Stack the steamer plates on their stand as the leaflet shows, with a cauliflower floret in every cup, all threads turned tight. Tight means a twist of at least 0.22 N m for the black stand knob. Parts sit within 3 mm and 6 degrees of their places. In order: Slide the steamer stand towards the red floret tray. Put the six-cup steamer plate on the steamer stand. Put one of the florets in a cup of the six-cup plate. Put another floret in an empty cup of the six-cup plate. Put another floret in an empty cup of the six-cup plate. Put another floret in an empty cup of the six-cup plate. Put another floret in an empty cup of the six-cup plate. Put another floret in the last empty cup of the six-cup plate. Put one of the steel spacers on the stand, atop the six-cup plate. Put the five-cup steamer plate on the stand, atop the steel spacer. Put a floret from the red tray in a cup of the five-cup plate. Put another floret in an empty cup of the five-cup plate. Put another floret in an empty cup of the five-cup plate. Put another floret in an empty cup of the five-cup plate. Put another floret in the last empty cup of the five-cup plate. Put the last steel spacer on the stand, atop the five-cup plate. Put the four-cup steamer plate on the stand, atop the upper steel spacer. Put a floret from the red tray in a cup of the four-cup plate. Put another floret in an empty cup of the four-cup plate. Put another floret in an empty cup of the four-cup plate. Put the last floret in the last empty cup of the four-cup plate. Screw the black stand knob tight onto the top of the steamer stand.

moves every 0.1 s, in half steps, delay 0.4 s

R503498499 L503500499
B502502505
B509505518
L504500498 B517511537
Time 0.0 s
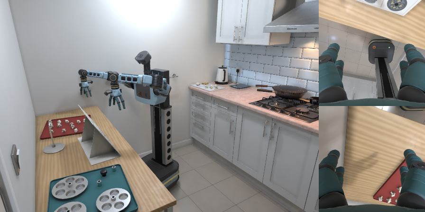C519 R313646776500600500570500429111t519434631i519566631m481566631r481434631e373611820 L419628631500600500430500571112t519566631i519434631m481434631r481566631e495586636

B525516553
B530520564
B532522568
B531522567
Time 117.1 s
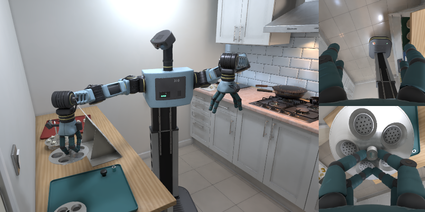C519 R407613449500600500501500600015t519485630i519516631m481507627r481494627e415575524 L577586490500600500402500480112t519566631i519434631m481434631r481566631e613544556

hold
hold
R504496505
hold
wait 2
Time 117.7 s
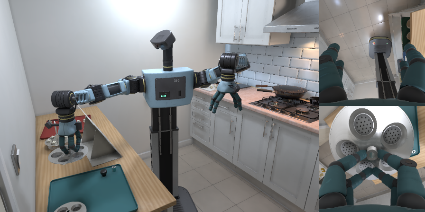C519 R407613449500600500501500600015t519485630i519516631m481507627r481494627e415575524 L577586490500600500402500480112t519566631i519434631m481434631r481566631e613544556

hold
B496499500
B490497500
B482494500
B475492500
B468490500
B461488500
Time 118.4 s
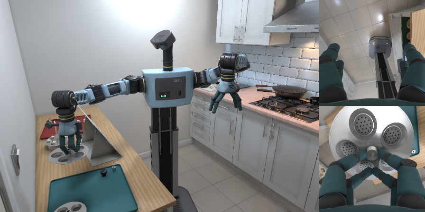C519 R407613449500600500501500600015t519485630i519516631m481507627r481494627e415575524 L577587490500600501402500480112t519566631i519434631m481434631r481566631e613544557

B455486500
B449484500
B444482500
B439481500
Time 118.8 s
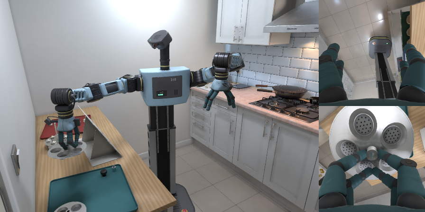C519 R401613460500600500501500600015t519485630i519516631m481507627r481494627e410575533 L571586500500600500402500480112t519566631i519434631m481434631r481566631e609544566

B435480500
B432478500
B429477500
B428477500
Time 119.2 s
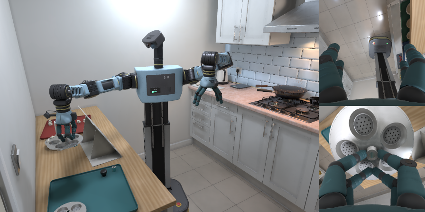C519 R392613476500600500501500600015t519485630i519516631m481507627r481494627e400575552 L562586517500600500402500480112t519566631i519434631m481434631r481566631e598544584

B427477500
B427477500
B427477500
B429478500
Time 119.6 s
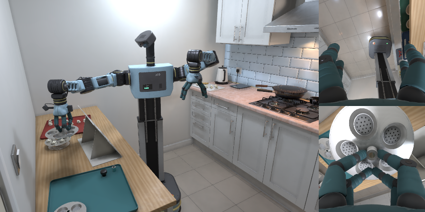C519 R376613505500600500501500600015t519485630i519516631m481507627r481494627e386575577 L546586546500600500402500480112t519566631i519434631m481434631r481566631e584544609

B431478500
B434479500
B438481500
B443482500
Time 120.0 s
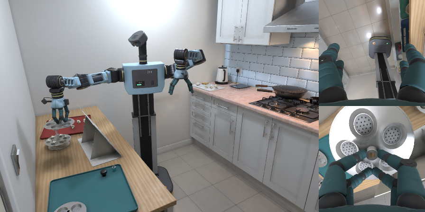C519 R363613529500600500501500600015t519485630i519516631m481507627r481494627e371575604 L532586569500600500402500480112t519566631i519434631m481434631r481566631e569544636

B448484500
B453485500
B459487500
B466489500
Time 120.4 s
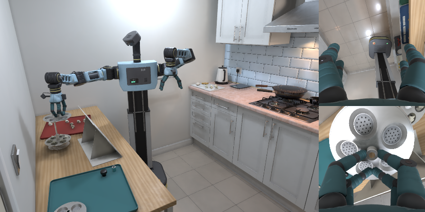C519 R347613557500600500501500600015t519485630i519516631m481507627r481494627e357575628 L517586597500600500402500480112t519566631i519434631m481434631r481566631e555544661

B473492500
B480494500
B488496500
hold
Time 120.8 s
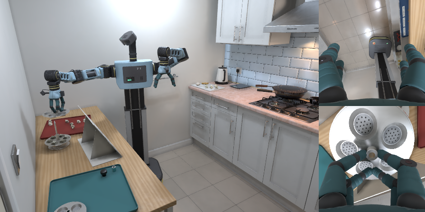C519 R338613574500600500501500600015t519485630i519516631m481507627r481494627e347575646 L508586614500600500402500480112t519566631i519434631m481434631r481566631e545544679

hold
R501500503
R490514518500494500500
R475530536500488500500
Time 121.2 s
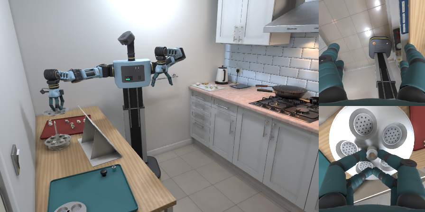C519 R334613580500600500501500600015t519485630i519516631m481507627r481494627e343575654 L504586621500600500402500480112t519566631i519434631m481434631r481566631e540544687

R454560558500480500500
R440580571500474500500
R442582567500474500500
R454568558500478500500
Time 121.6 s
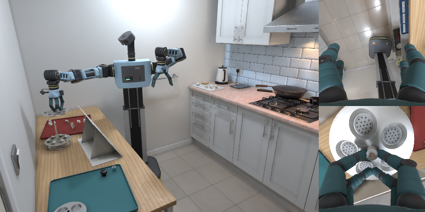C519 R335614580500600500501500600015t519485630i519516631m481507627r481494627e342575655 L504587620500600500402500480112t519566631i519434631m481434631r481566631e540544687

R473540540
hold
hold
hold
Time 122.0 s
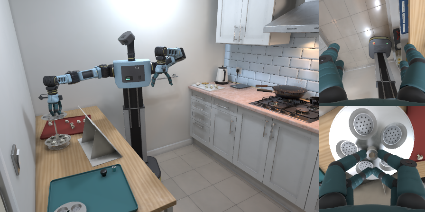C519 R325626590499600500487500599015t519485630i519516631m481507627r481494627e332580665 L504586621500600500402500480112t519566631i519434631m481434631r481566631e540544687

R501498503
hold
R501498503500498500500
R502502504500496500500
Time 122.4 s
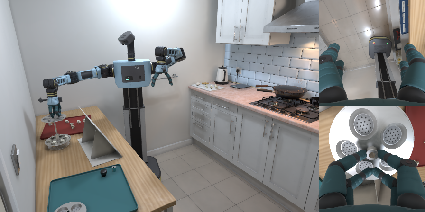C519 R323630593499600500483500599015t519485630i519516631m481507627r481494627e328581670 L504586621500600500402500480112t519566631i519434631m481434631r481566631e540544687

R501506506500494500500
R499510504500494500500
R498512506
R499512504
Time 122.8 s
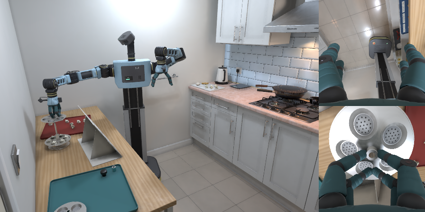C519 R322630593500600500483500598015t519485630i519516631m481507627r481494627e328581670 L504586620500600500402500480112t519566631i519434631m481434631r481566631e540544687

R501512506
R502512504
R502512504
R502514504
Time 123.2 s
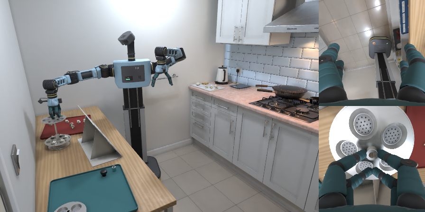C519 R322632593500600500480500598015t519485630i519516631m481507627r481494627e328582670 L504586620500600500402500480112t519566631i519434631m481434631r481566631e540544687

R502514504
R502514504
R501512503
R502512501
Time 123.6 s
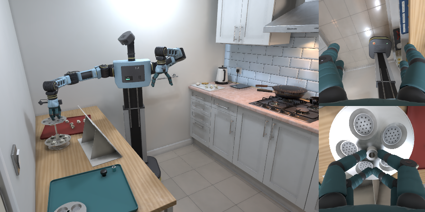C519 R322634593500600500480500598015t519485630i519516631m481507627r481494627e328582670 L504586621500600500402500480112t519566631i519434631m481434631r481566631e540544687

hold
R502504504
hold
hold
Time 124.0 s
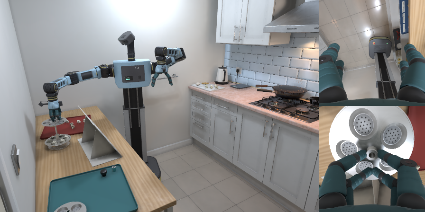C519 R322637593500600500480500598015t519485630i519516631m481507627r481494627e328583670 L504586620500600500402500480112t519566631i519434631m481434631r481566631e540544687

hold
hold
hold
hold
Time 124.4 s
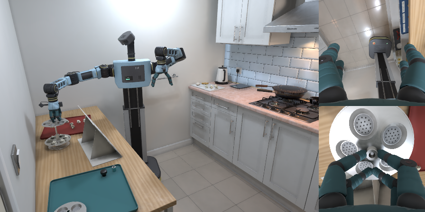C519 R322638593500600500480500598015t519485630i519516631m481507627r481494627e328583670 L504586620500600500402500480112t519566631i519434631m481434631r481566631e540544687

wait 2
R501514503
R501536503
R502562504
R502576504
R502578504
R501568503
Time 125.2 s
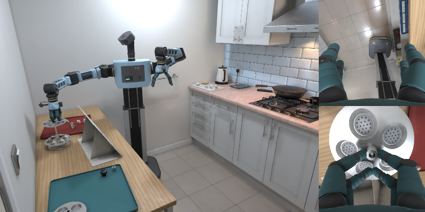C519 R322638593500600500480500598015t519485630i519516631m481507627r481494627e328583670 L504586621500600500402500480112t519566631i519434631m481434631r481566631e540544687

R502554504
R502540504t500507497i500488495m500496498r500504498
R502524504t500502499i500496498m500499499r500501499
Rt500499500i500501500m500501500r500499500
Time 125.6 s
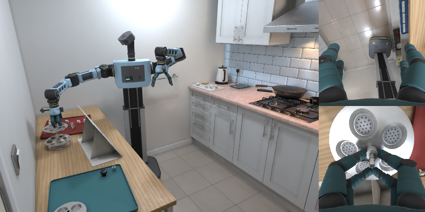C519 R322649593500600501480499598015t519485630i519516631m481507627r481494627e329586670 L504586620500600500402500480112t519566631i519434631m481434631r481566631e540544687

Rt500497500i500503500m500503500r500497500
Rt500495500i500505500m500505500r500495500
Rt500491500i500509500m500513502r500487502
R501498503t500494501i500506500m500513503r500486503
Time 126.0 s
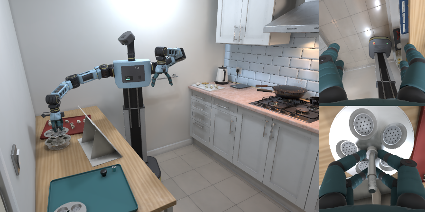C519 R322657593500600500480500598016t519484630i519516631m481507627r481494627e330589669 L504586620500600500402500480112t519566631i519434631m481434631r481566631e540544687

Rm500512503r500488503
Rr500492502
Rm500504501
R502494504
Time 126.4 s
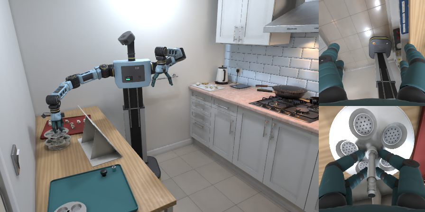C519 R322657593500600500480500598026t519479630i519521631m481512628r481488628e330589669 L504586621500600500402500480112t519566631i519434631m481434631r481566631e540544687

R502476504
R502452504m500501500
R503418502
R507396504
